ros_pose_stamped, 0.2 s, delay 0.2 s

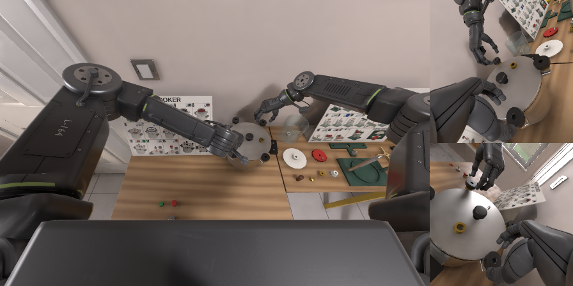R 550 -224 185, 0 0 -100, 4 100 0, 42, tips 13 12 104, 20 67 106, 5 67 105, -8 34 55, -18 33 50. L 401 -78 184, 0 0 -100, -84 54 0, 43, tips 12 -12 104, 20 -67 106, 6 -67 105, -8 -33 56, -18 -33 50. Base. Head 0 58. Camera 124 -1 677, 53 0 -85, 0 -100 0
right_pose: {position: {x: 0.5501, y: -0.2237, z: 0.1850}, orientation: {x: 0.021, y: 1.000, z: -0.002, w: 0.002}}
right_gripper: {position: 0.0424}
right_thumb: {thumb_x: 0.0128, thumb_y: 0.0117, thumb_z: 0.1042}
right_index: {index_x: 0.0202, index_y: 0.0666, index_z: 0.1057}
right_middle: {middle_x: 0.0052, middle_y: 0.0669, middle_z: 0.1049}
right_ring: {ring_x: -0.0084, ring_y: 0.0338, ring_z: 0.0551}
right_little: {little_x: -0.0180, little_y: 0.0330, little_z: 0.0503}
left_pose: {position: {x: 0.4009, y: -0.0783, z: 0.1843}, orientation: {x: 0.478, y: -0.878, z: 0.000, w: 0.000}}
left_gripper: {position: 0.0428}
left_thumb: {thumb_x: 0.0121, thumb_y: -0.0119, thumb_z: 0.1042}
left_index: {index_x: 0.0203, index_y: -0.0672, index_z: 0.1055}
left_middle: {middle_x: 0.0057, middle_y: -0.0673, middle_z: 0.1054}
left_ring: {ring_x: -0.0083, ring_y: -0.0335, ring_z: 0.0555}
left_little: {little_x: -0.0180, little_y: -0.0329, little_z: 0.0504}
base: {forward: 0.0000, left: 0.0000, turn_left: 0.000}
head: {pan: -0.001, tilt: 1.012}

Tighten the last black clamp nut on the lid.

right_pose: {position: {x: 0.4773, y: -0.2160, z: 0.1906}, orientation: {x: -0.080, y: 0.997, z: -0.001, w: 0.001}}
right_gripper: {position: 0.0427}
right_thumb: {thumb_x: 0.0130, thumb_y: 0.0114, thumb_z: 0.1042}
right_index: {index_x: 0.0202, index_y: 0.0667, index_z: 0.1057}
right_middle: {middle_x: 0.0050, middle_y: 0.0668, middle_z: 0.1049}
right_ring: {ring_x: -0.0084, ring_y: 0.0338, ring_z: 0.0545}
right_little: {little_x: -0.0178, little_y: 0.0330, little_z: 0.0503}
left_pose: {position: {x: 0.4940, y: -0.0889, z: 0.1916}, orientation: {x: 0.522, y: -0.853, z: 0.002, w: 0.002}}
left_thumb: {thumb_x: 0.0119, thumb_y: -0.0114, thumb_z: 0.1042}
left_index: {index_x: 0.0203, index_y: -0.0672, index_z: 0.1056}
left_middle: {middle_x: 0.0052, middle_y: -0.0672, middle_z: 0.1053}
left_ring: {ring_x: -0.0083, ring_y: -0.0334, ring_z: 0.0555}
left_little: {little_x: -0.0178, little_y: -0.0329, little_z: 0.0504}
